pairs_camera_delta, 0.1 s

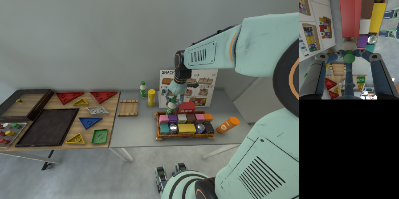R 141 2 586, -1 62 78, -48 69 -55, 24, tips 0 -20 146, 18 10 146, -17 10 146. Base. Camera 1490, 0 -63 -78

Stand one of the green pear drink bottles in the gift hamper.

position x=+3 y=+4 z=+0 grip=-15 thumb thumb_x=+0 thumb_y=+15 thumb_z=-7 index index_x=-19 index_y=-12 index_z=-11 middle middle_x=+17 middle_y=-10 middle_z=-10 | base forward=+0 left=+0 turn_left=+0.0
